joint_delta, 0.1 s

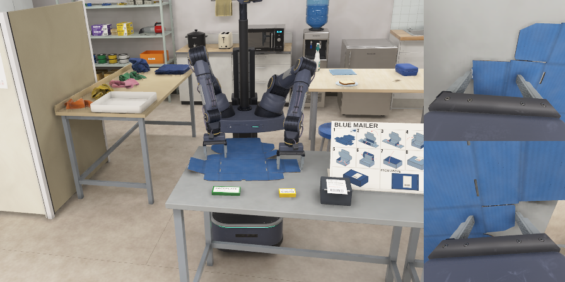R joints -13 48 -12 114 -26 23 28, 410 -156 14, 0 3 -100, 1 -100 -3, 93. L joints 8 56 5 81 -33 46 20, 550 217 14, 0 -3 -100, 1 -100 3, 102. Torso joints 539. Base. Camera 2330 0 912, -92 -8 -39, -7 100 -5

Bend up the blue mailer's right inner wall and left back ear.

R490512487497496496512496 L494508490499491493509496 T498 B500500500
